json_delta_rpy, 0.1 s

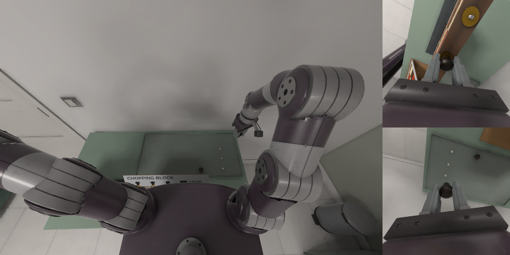R 387 -236 370, 0 0 -100, -44 90 0, 28. L 192 586 297, 0 -3 -100, 95 30 -1, 29. Base. Head 0 54. Camera 15 2 947, 58 0 -81, 0 -100 0

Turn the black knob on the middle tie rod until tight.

{"right": {"grip": 0.00}, "left": {"position": {"x": 0.2, "y": 0.0, "z": -0.3}, "rotation": {"roll": -0.1, "pitch": 0.2, "yaw": -6.3}, "grip": 0.00}}
